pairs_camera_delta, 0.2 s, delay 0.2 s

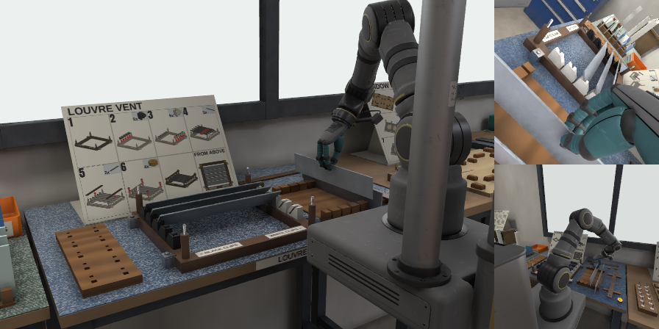R 216 3 1210, 1 96 26, -86 15 -49, 0, tips 13 33 104, 20 45 104, 6 45 105. Base. Camera 421, -1 -96 -26

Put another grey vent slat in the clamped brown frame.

position x=-43 y=-39 z=-55 rotation rx=+7.0 ry=-14.4 rz=-5.7 thumb thumb_x=+1 thumb_y=+11 thumb_z=-4 index index_x=-1 index_y=-4 index_z=-1 middle middle_x=-1 middle_y=-5 middle_z=-2 | base forward=+0 left=+0 turn_left=+0.0
